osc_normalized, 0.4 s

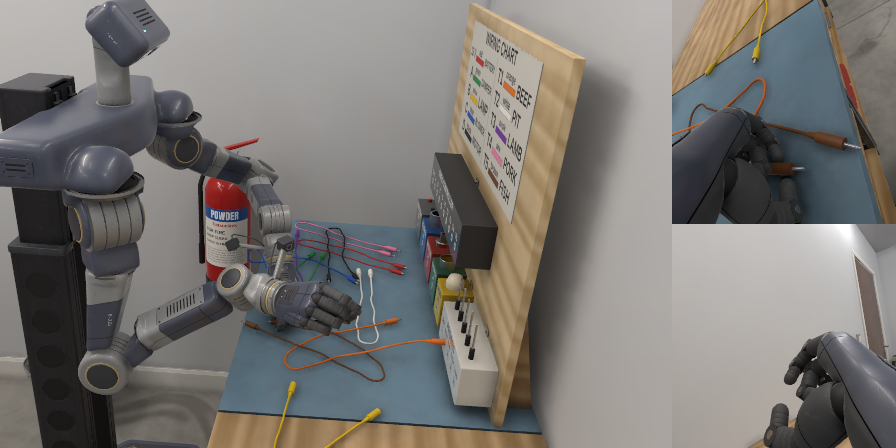R 517 -301 235, 93 -16 -32, 11 -71 69, 11, tips 17 28 106, 18 66 108, 6 43 75, -10 40 66, -22 39 59. L 352 13 -4, 0 0 -100, -34 94 0, 9, tips 17 -29 107, 18 -64 108, 6 -43 74, -10 -40 67, -21 -39 60. Base. Camera 468 -1156 786, 0 91 -41, 100 3 7

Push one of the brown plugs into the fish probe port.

[0.000, 0.000, 0.000, 0.000, 0.000, 0.000, 0.77, 0.000, 0.000, 0.000, 0.000, 0.000, 0.000, 0.000, 0.000, 0.000, 0.000, 0.000, 0.000, 0.000, 0.000, 0.000, 0.000, 0.000, 0.000, 0.000, 0.000, 0.000, 0.94, 0.000, -0.035, -0.001, 0.001, 0.027, -0.003, 0.000, 0.000, 0.000, 0.000, 0.000, 0.000, 0.000, 0.000, 0.000, 0.000, 0.000, 0.000]
